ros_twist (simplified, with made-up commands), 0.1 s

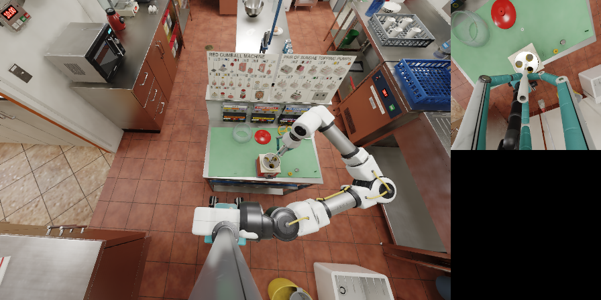R 382 -293 1243, 5 1 -100, -83 -56 -4, 9, tips 0 -14 199, 9 4 198, -9 4 198. Base. Camera 34 -7 2025, 40 3 -92, 6 -100 -1

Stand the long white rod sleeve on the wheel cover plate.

twist: {linear: {x: -0.001, y: 0.000, z: -0.020}, angular: {x: 0.00, y: 0.00, z: -0.17}}
gripper: {position: 0.000}
thumb: {thumb_x: 0.000, thumb_y: 0.000, thumb_z: 0.000}
index: {index_x: 0.000, index_y: 0.000, index_z: 0.000}
middle: {middle_x: 0.000, middle_y: 0.000, middle_z: 0.000}
cmd_vel: {linear: {x: 0.000, y: 0.000}, angular: {z: 0.00}}
